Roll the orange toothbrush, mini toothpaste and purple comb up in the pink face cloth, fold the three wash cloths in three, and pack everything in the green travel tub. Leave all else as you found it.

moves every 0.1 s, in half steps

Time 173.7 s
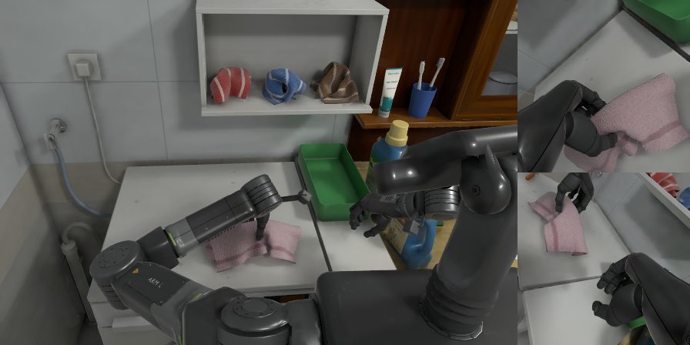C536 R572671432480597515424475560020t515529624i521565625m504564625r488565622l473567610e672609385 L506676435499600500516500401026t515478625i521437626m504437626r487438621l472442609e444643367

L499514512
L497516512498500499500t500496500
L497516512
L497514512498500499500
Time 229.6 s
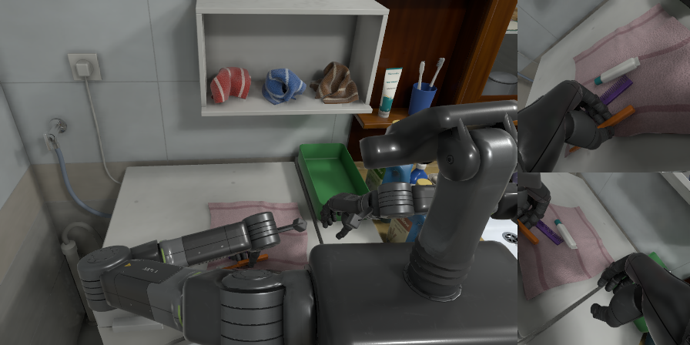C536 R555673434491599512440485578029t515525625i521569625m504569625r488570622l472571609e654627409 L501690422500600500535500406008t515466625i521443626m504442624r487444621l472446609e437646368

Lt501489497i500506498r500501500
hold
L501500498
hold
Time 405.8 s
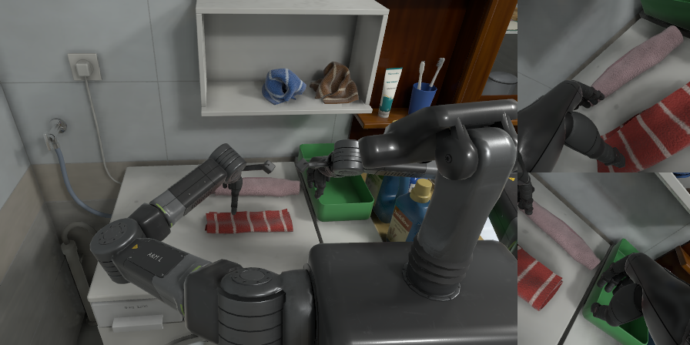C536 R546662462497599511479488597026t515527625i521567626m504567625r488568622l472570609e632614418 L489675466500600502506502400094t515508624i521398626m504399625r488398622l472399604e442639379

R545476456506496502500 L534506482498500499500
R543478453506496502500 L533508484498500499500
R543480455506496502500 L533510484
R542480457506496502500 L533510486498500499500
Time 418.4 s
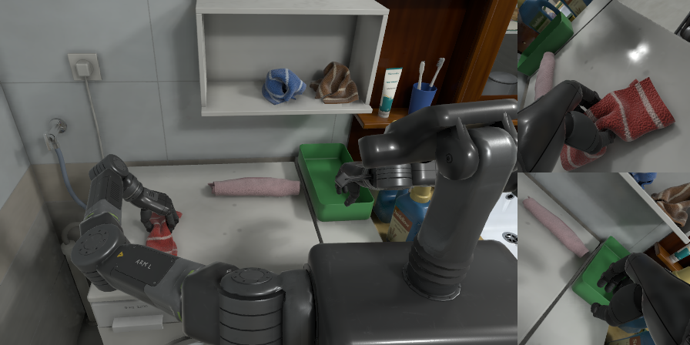C536 R562655447495598519475480595026t515527625i521567626m504567625r488568622l472570609e650612411 L439690445501600500401501487018t515471624i521437625m504438625r488443622l472441609e436637372

L501512498
L501506498499502502500
hold
hold
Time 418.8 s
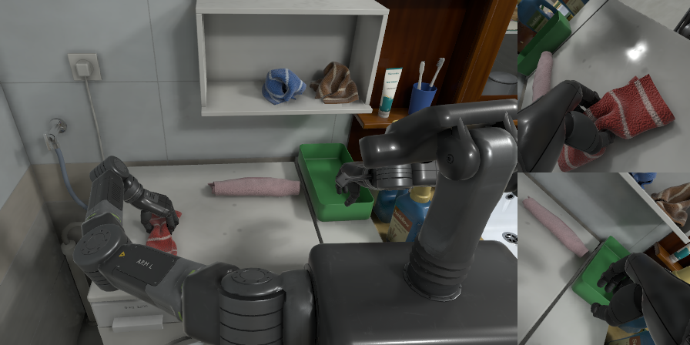C536 R562655447495598519475480595026t515527625i521567626m504567625r488568622l472570609e650612411 L439691445500600500401500487019t515471624i521437625m504438625r488443622l472441609e437637373

Ll500499500
Lt500507502i500492502m500491502r499490502l499491502
Lt500522502i500477502m500476502r499474502l497478502
Lt501531500i500469500m500470501r500461500l499466497
Lt501527499i500473498r501465498l500475496
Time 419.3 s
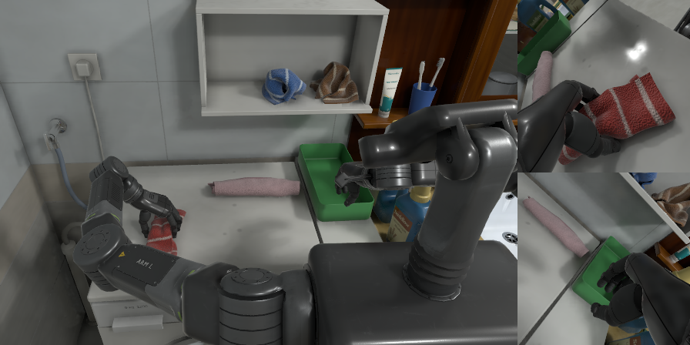C536 R561655447495598519475480595026t515527625i521567626m504567625r488568622l472570609e650612412 L439691445500600500401500487066t515494626i521412627m504413627r487416623l470415610e437637373

Lm500483498r502473497l502485496
Lm500489498r501482496l502494498
Lr501488497l502496499
Lm500498500l500496498
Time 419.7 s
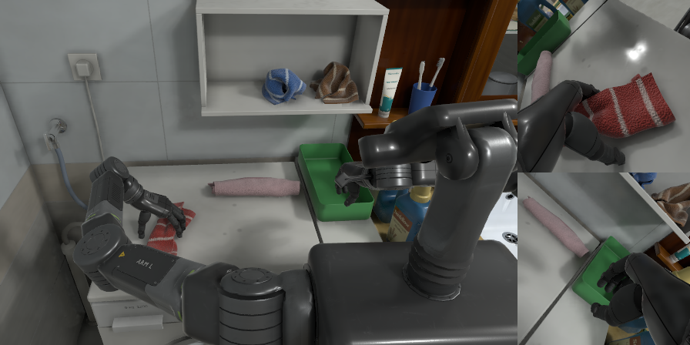C536 R561655447495598519475480595026t515527625i521567626m504567625r488568622l472570609e650612411 L439691445500600500401500487089t515505625i521402625m504400625r489393619l473404607e437637373

Lm500501500r499504501
Lr499508502
Lr499508502
L502496499r500505501
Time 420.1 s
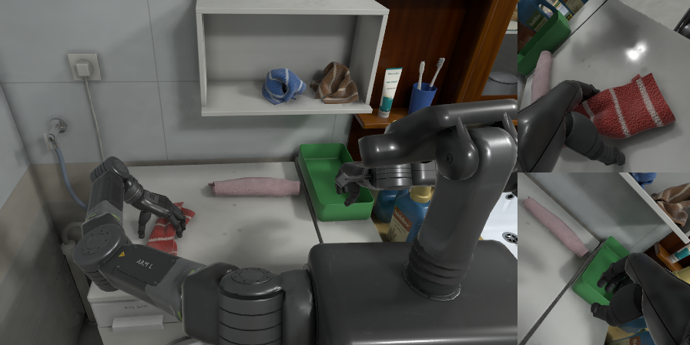C536 R562655447495598519475480595026t515527625i521567626m504567625r488568622l472570609e650612411 L439691445500600500401500487089t515505625i521402625m504401625r488399621l473404607e437637373

Lr500502501
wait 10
L502496499
hold
hold
hold
hold
hold
L502496499
hold
hold
hold
L502486499
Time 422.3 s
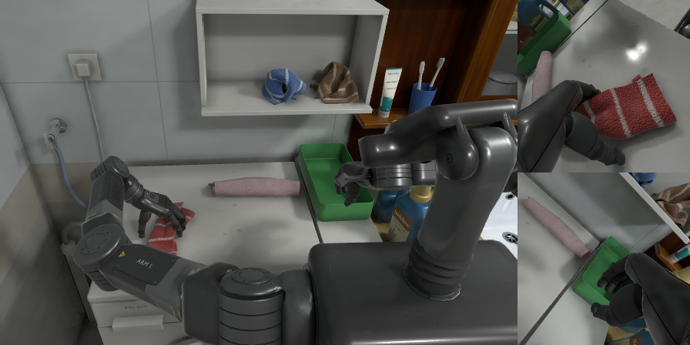C536 R562655447495598519475480595026t515527625i521567626m504567625r488568622l472570609e650612411 L439691445500600500401500487089t515505625i521402625m504401625r488401622l473404607e437637373

L502474499
L503456497
L505446497
L507440498
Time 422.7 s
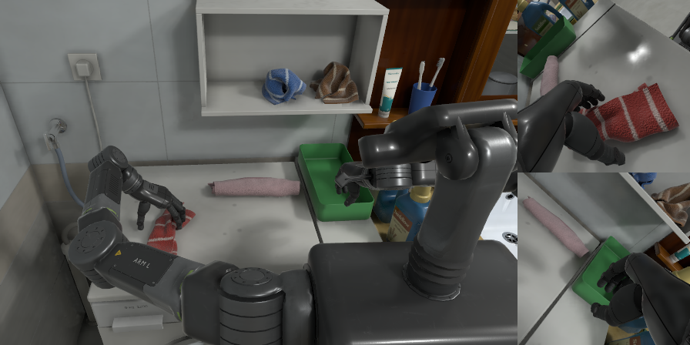C536 R561655447495598519475480595026t515527625i521567626m504567625r488568622l472570609e650612411 L440682445500600500401500487089t515505625i521402625m504401625r488401622l473404607e436635372

L510442501501498498500
L520444503501490496500e490480491
L530448504502482494500
L534450505502478492500
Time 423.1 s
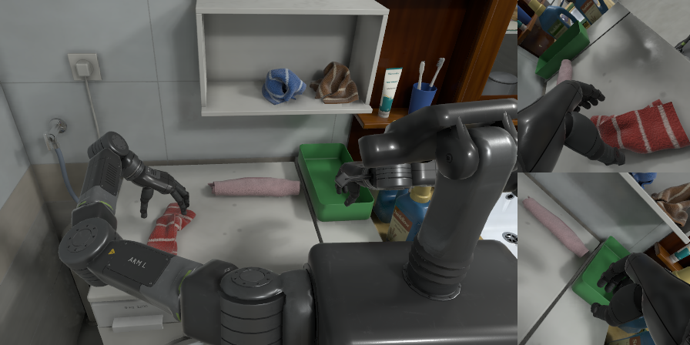C536 R562655447495598519475480595026t515527625i521567626m504567625r488568622l472570609e650611411 L444671446503600501402503479089t515505625i521402625m504401625r488401622l473404607e433631370

L538454506502476492500
L540456506502476492500
L540458506502476492500
L532466504502482494500
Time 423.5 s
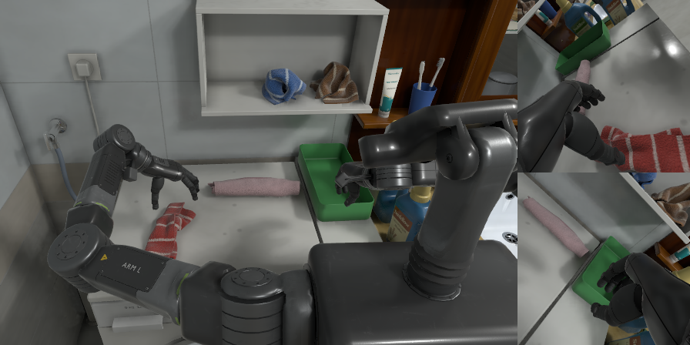C536 R562655447495598519475480595026t515527625i521567626m504567625r488568622l472570609e650612411 L452662447508600503408508462089t515505625i521402625m504401625r488401622l473404607e431630366

L522476502502488494500
L512486501501494496500
hold
hold
hold
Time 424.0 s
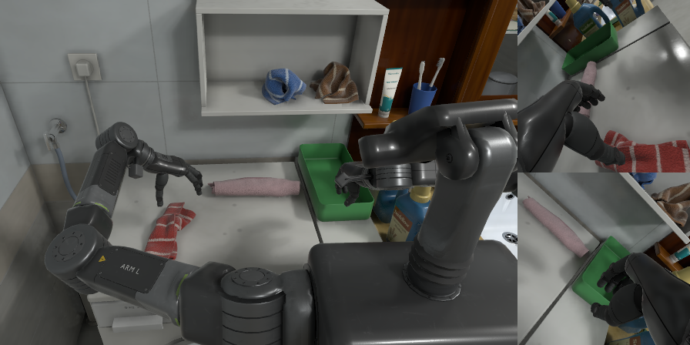C536 R561655447495598519475480595026t515527625i521567626m504567625r488568622l472570609e650612411 L454660448510599504409510459089t515505625i521402625m504401625r488401622l473404607e430630365

L507494498502498501500t500506499i500494499m500494500r500494500l500494497
L511490499502494501500t500507498i500493499m500492500r500493500
L518484503502490499500i500494499r500493500l500493497
L528478505503486495500m500497500r500497500l499494497
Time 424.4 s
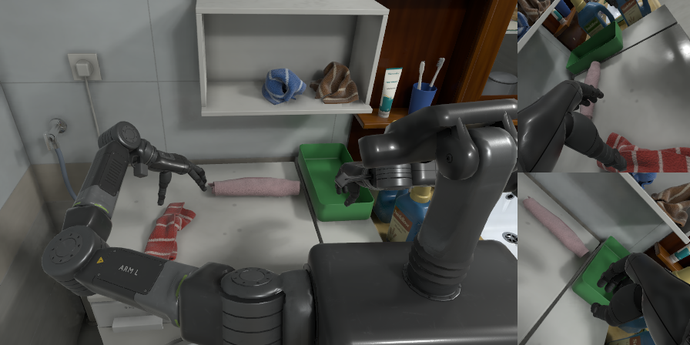C536 R561655446495598519475480595026t515527625i521567626m504567625r488568622l472570609e650612411 L456658449510599506412512454096t515511623i521395624m504394625r488393622l473399604e430630363

L537470508506480493500i500499500
L545464510508476494500
L553458512508474492500
L557456513508470492500e491488485
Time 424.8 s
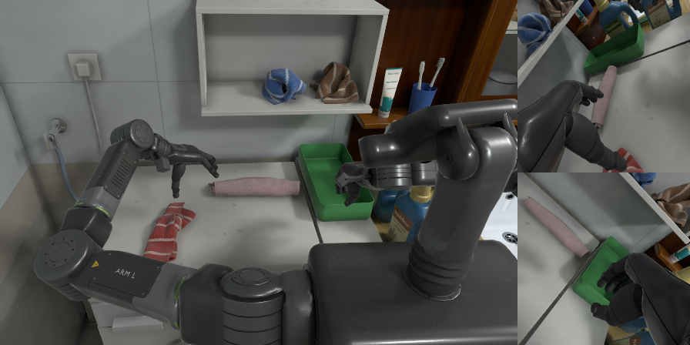C536 R562655446495598519475480595026t515527625i521567626m504567625r488568622l472570609e650612411 L466651452514598513422519440096t515512623i521395624m504393625r488393622l472396602e428629360

Re500494500 L557456513510470492500e493486488
L557456513511470490500e496490493
L557454513509470490500e499492502
L557456513509470490500e502492509
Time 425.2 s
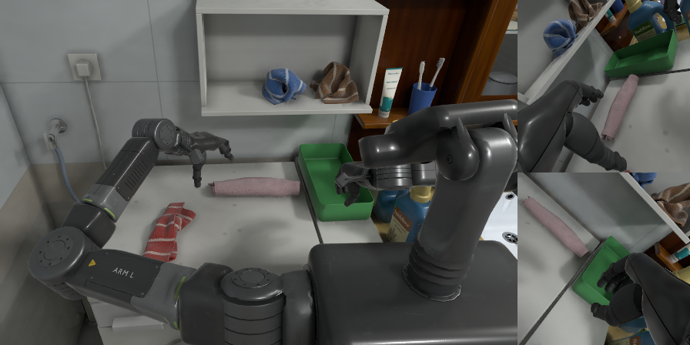C536 R562655446495598519475480595026t515527625i521567626m504567625r488568622l472570609e650611411 L478642455516596523439528426096t515512623i521395624m504393625r488393622l472396602e427626359

L559456513508470492500
L559456513510470492500
L557454513511470490500
L557454513509470490500
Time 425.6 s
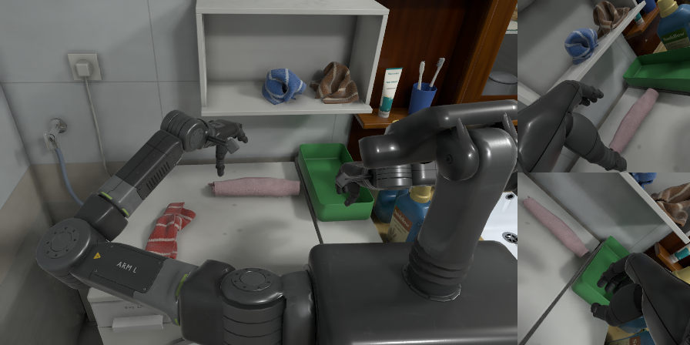C536 R562655447495598519475480595026t515527625i521567626m504567625r488568622l472570609e650611411 L489633459516593533458537417096t515512623i521395624m504393625r488393622l472396602e429625363

L557448513510472494500
L555446512509476496500
L554442514511478497500
L554440514511478497500
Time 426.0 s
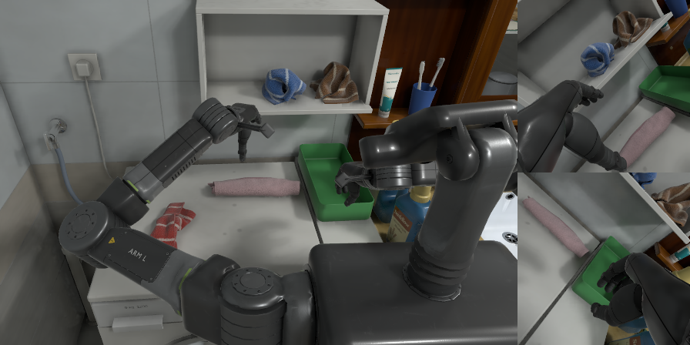C536 R562655447495598519475480595026t515527625i521567626m504567625r488568622l472570609e650611412 L500622463512590542475544414096t515512623i521395624m504393625r488393622l472396602e434624373

L554438514511478499500
L552438514511480499500
L552440514511480499500
L552440515511478499500e550464554
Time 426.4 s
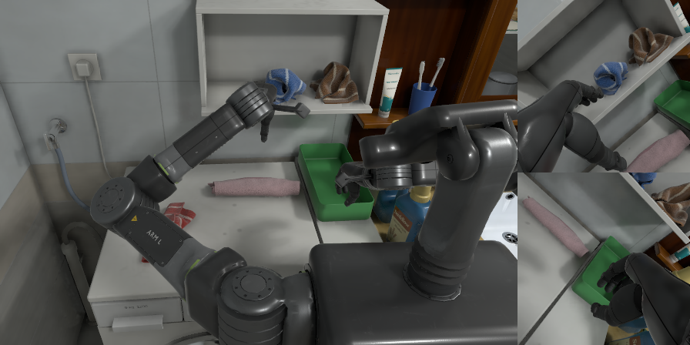C536 R562655447495598519475480595026t515527625i521567626m504567625r488568622l472570609e650611412 L511609467506586550489551414096t515512623i521395624m504393625r488393622l472396602e444620386

L551442517511478499500e558460554
L548442521511480499500
L544448530506484500500
L537454541504488499500
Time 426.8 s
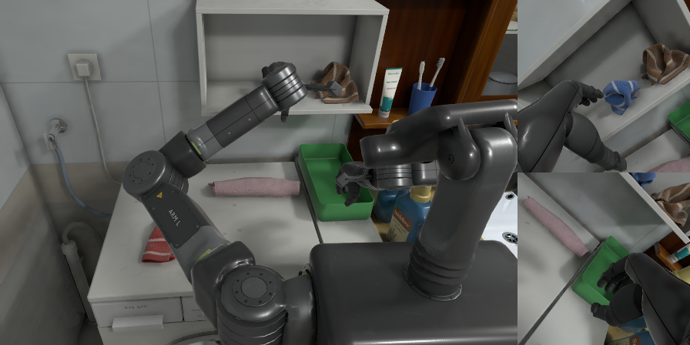C536 R562655447495598519475480595026t515527625i521567626m504567625r488568622l472570609e650611411 L520598473500583555501555417096t515512623i521395624m504393625r488393622l472396602e456612397

L529462549504492499500
L521468553502494501500
L517474548
L513480536500496500500
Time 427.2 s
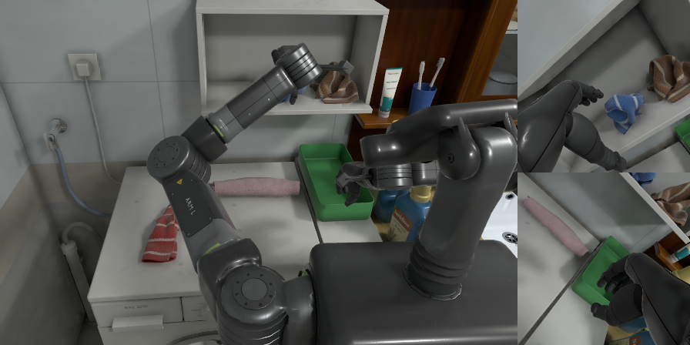C536 R562655447495598519475480595026t515527625i521567626m504567625r488568622l472570609e650611411 L524592484497583556504556417096t515512623i521395624m504393625r488393622l472396602e466607403

L509486523
L505490512
L501494504
hold
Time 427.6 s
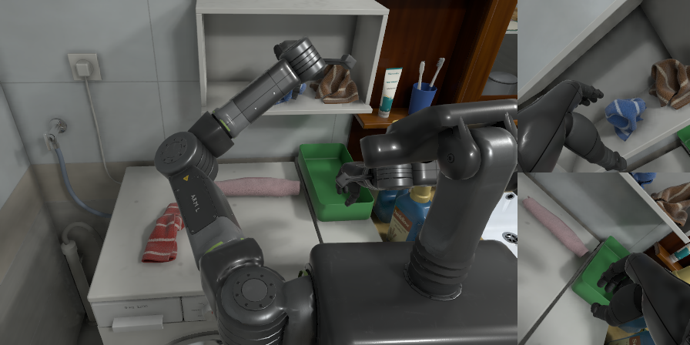C536 R562655447495598519475480595026t515527625i521567626m504567625r488568622l472570609e650611411 L525590487497583556505556417096t515512623i521395624m504393625r488393622l472396602e470605404

hold
hold
hold
L499498498
hold
hold
L499498496
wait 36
L499498504
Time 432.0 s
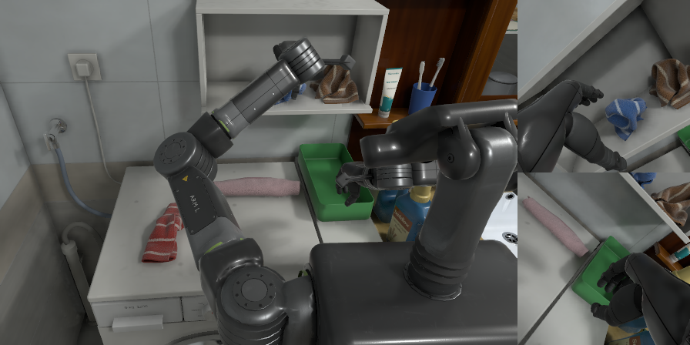C536 R562655447495598519475480595026t515527625i521567626m504567625r488568622l472570609e650611411 L525590487497583556505556417096t515512623i521395624m504393625r488393622l472396602e469605404

L499500512502500501500
L499504527
L501506537
L499506545e519498507
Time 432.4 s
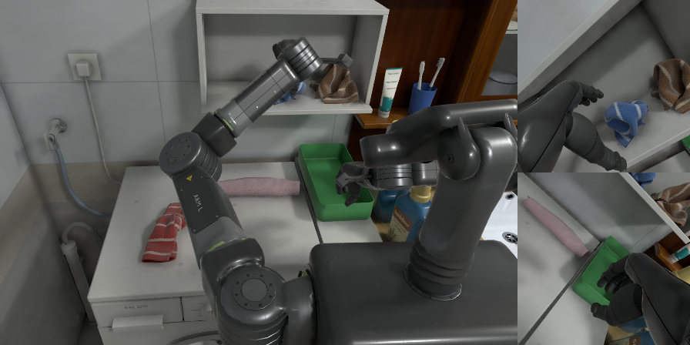C536 R562655447495598519475480595026t515527625i521567626m504567625r488568622l472570609e650611411 L525592494497583556505556418096t515512623i521395624m504393625r488393622l472396602e472606405

L498508549e521498507
L498506547502500501500e523500508
L498508549e527502509
L500506549e530496510
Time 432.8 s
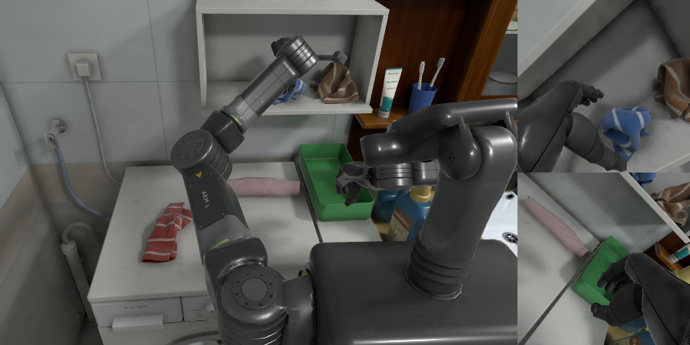C536 R562655447495598519475480595026t515527625i521567626m504567625r488568622l472570609e650611411 L524594505497582557504557418096t515512623i521395624m504393625r488393622l472396602e477605407

L498506549502500499500
L498508547504500499500
L499508543502500501500
L500516533494500500500
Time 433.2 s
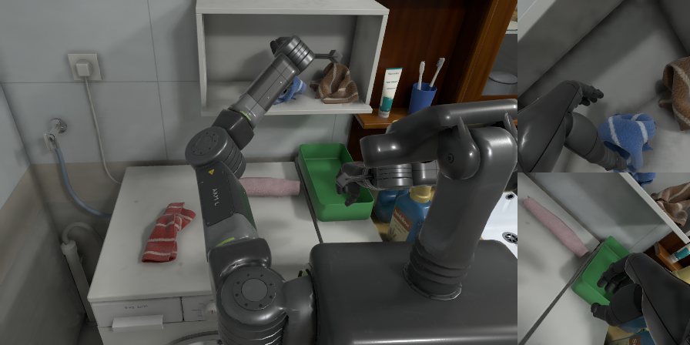C536 R562655447495598519475480595026t515527625i521567626m504567625r488568622l472570609e650611412 L524596514497582557505557418096t515512623i521395624m504393625r488393622l472396602e483605409

L500520525486500498500
L499524518482500499500
L498524514480498499500
L499524512482498499500
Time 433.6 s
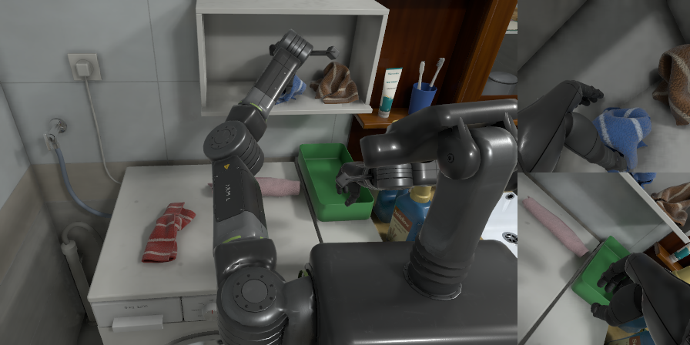C536 R562655447495598519475480595026t515527625i521567626m504567625r488568622l472570609e650611411 L524602519497590544506544411096t515512623i521395624m504393625r488393622l472396602e492602410

L499522510484500500500
L500516506488500499500
L499510502492500498500
L498502499
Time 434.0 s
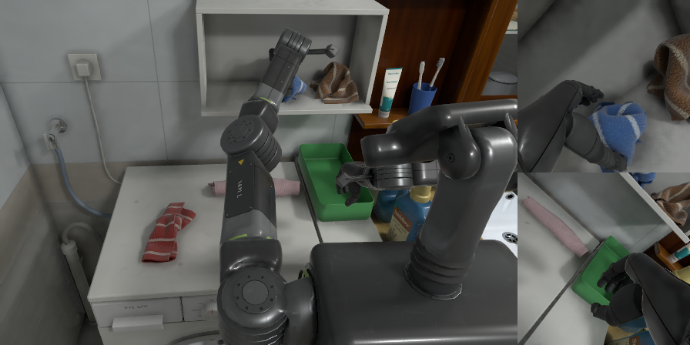C536 R562655447495598519475480595026t515527625i521567626m504567625r488568622l472570609e650611411 L524606521498593537506537407096t515512623i521395624m504393625r488393622l472396602e500598411

hold
hold
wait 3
L497498495
hold
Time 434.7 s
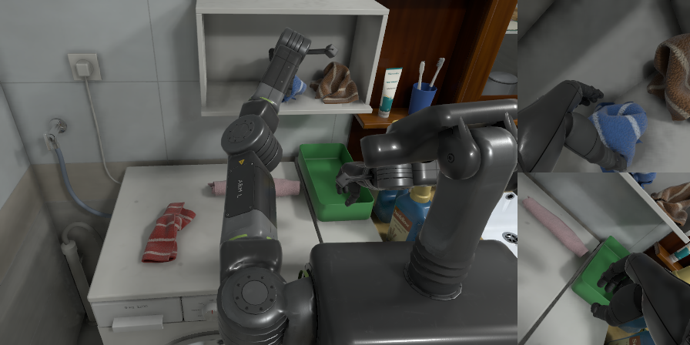C536 R562655447495598519475480595026t515527625i521567626m504567625r488568622l472570609e650611411 L524606521498593537506537407096t515512623i521395624m504393625r488393622l472396602e501598411

hold
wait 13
Lt500489502i500505501m500505500r500505500l500503502
L499500496
Lt500490501i500505500m500505500l500503502
